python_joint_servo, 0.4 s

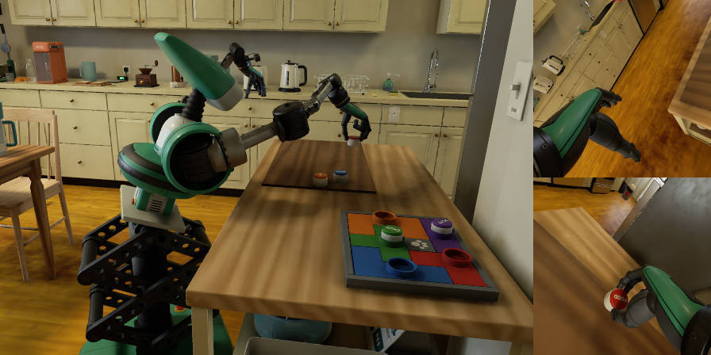R joints 129 0 -88 45 68 -87 62, 731 3 958, 1 -1 -100, 95 -31 1, 36, tips 15 20 124, 24 72 125, 6 71 125, -10 42 56, -22 42 51. L joints 111 76 -41 91 65 -109 29, 510 511 1056, 0 0 -100, -87 -49 0, 96, tips 15 12 123, 21 -106 124, 4 -106 125, -12 -107 122, -28 -104 102. Torso joints 87. Base. Camera -79 -1268 1284, 33 89 -32, 94 -34 2
right.servo_j([2.244, -0.001, -1.534, 0.793, 1.181, -1.517, 1.084])
right.gripper.move(0.036)
right.move_thumb(0.015, 0.020, 0.124)
right.move_index(0.024, 0.072, 0.125)
right.move_middle(0.006, 0.071, 0.125)
right.move_ring(-0.010, 0.042, 0.056)
right.move_little(-0.022, 0.042, 0.051)
left.servo_j([1.943, 1.329, -0.712, 1.587, 1.127, -1.909, 0.502])
left.gripper.move(0.096)
left.move_thumb(0.015, 0.012, 0.123)
left.move_index(0.021, -0.106, 0.124)
left.move_middle(0.004, -0.106, 0.125)
left.move_ring(-0.012, -0.107, 0.122)
left.move_little(-0.028, -0.104, 0.102)
torso.move(0.087)
base.move(0.000, 0.000, 0.000)

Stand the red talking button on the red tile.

right.servo_j([2.244, 0.051, -1.530, 0.863, 1.179, -1.529, 1.098])
right.gripper.move(0.021)
right.move_thumb(0.017, 0.036, 0.120)
right.move_index(0.023, 0.062, 0.123)
right.move_middle(0.006, 0.062, 0.122)
right.move_little(-0.021, 0.041, 0.051)
left.servo_j([1.943, 1.327, -0.712, 1.586, 1.127, -1.910, 0.502])
